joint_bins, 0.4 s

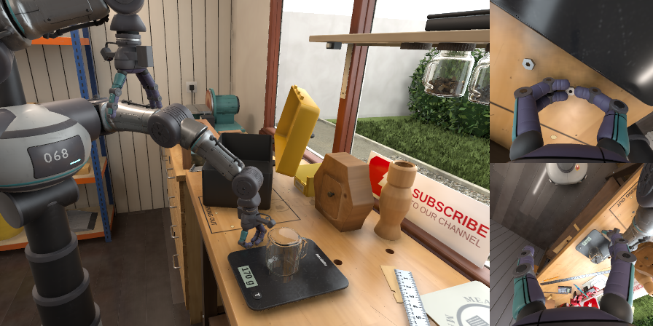R joints 143 -11 56 41 155 106 135, 324 23 357, 0 0 -100, 0 100 0, 83, tips 0 -50 96, 8 49 97, -8 49 97. L joints 98 -2 -13 47 16 -47 63, 468 215 -2, 10 2 -99, -28 -96 -5, 5, tips 0 9 84, 8 -7 84, -8 -8 84. Torso joints 390. Camera 722 -346 462, -42 83 -37, 89 46 3

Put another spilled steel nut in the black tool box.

128 128 128 128 128 128 128 255 128 128 128 128 128 128 128 128 128 135 128 128 136 128 129 127 4 128 126 127 128 129 128 128 129 127 128
